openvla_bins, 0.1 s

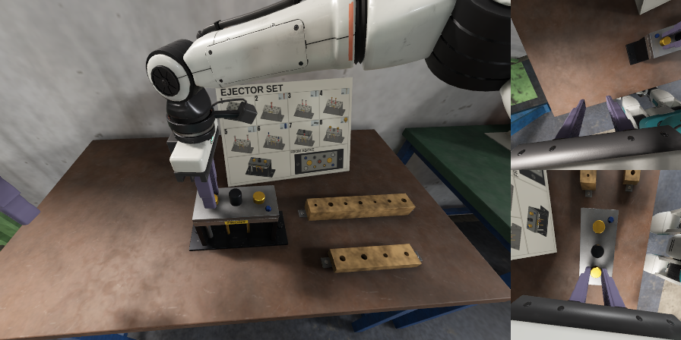R -96 57 443, 0 71 71, -2 71 -71, 26. L -357 60 292, 0 71 70, 100 7 -7, 50. Base. Camera 507, 0 -71 -71

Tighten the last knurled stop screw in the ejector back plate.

128 128 128 128 128 128 91 128 128 128 128 128 128 101 128 128 128
